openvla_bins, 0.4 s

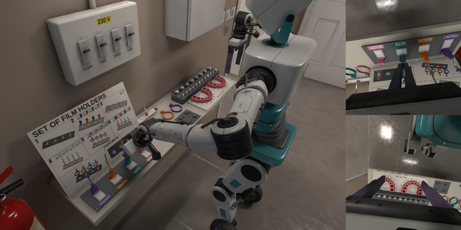R 338 -274 1256, -2 78 63, -59 50 -63, 128. L -191 164 935, -45 45 77, -59 50 -63, 11. Base. Camera 795, 2 -78 -63

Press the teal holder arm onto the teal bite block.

128 128 128 128 128 128 255 128 133 132 128 129 129 0 128 128 128
